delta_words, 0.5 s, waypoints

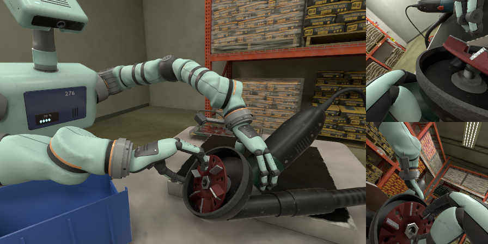R 9 188 319, 64 73 23, 76 -65 -5, 38, tips 12 14 105, 17 64 105, 3 65 105. L 139 229 354, 2 100 -10, -46 9 88, 56, tips -1 -6 103, 20 -73 106, 5 -75 106. Camera 1066, -1 27 96, 100 3 0

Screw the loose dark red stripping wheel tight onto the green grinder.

R right 14 down 5 away 4 tipaway 0 open 1t500500500i501500500m500500500 L down 5 away 2 tipnear 1 tipleft 1 close 15t512453487i498529495m499518497
